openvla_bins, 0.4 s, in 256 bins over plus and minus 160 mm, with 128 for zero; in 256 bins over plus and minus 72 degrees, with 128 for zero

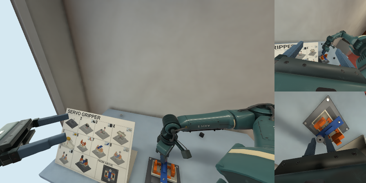R 136 324 451, 0 92 39, -71 27 -65, 31. L -220 101 269, 83 -15 53, 55 21 -81, 110. Base. Camera 1362, 0 -92 -39

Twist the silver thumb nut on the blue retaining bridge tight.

128 128 128 128 127 128 32 128 128 128 128 128 128 255 128 128 128
